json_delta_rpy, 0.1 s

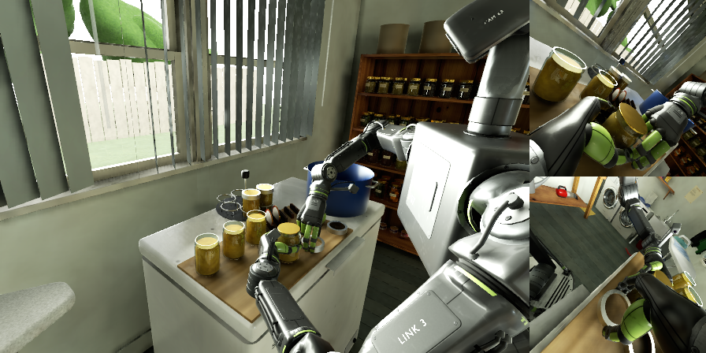R 295 -224 39, 0 1 -100, 23 97 1, 65, tips 16 9 125, 23 88 126, 5 89 125, -10 40 60, -21 40 54. L 367 -166 65, -60 -77 -21, -79 61 0, 59, tips 16 -11 125, 21 -85 126, 4 -85 125, -13 -86 122, -28 -83 109. Base. Camera 309 562 527, 18 -92 -34, -98 -20 4

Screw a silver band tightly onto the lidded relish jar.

{"right": {"position": {"x": 1.2, "y": 0.9, "z": 20.8}, "rotation": {"roll": -0.3, "pitch": -0.4, "yaw": 6.3}, "grip": 0.52}, "left": {"position": {"x": 0.5, "y": -0.2, "z": 1.1}, "grip": 0.46}}
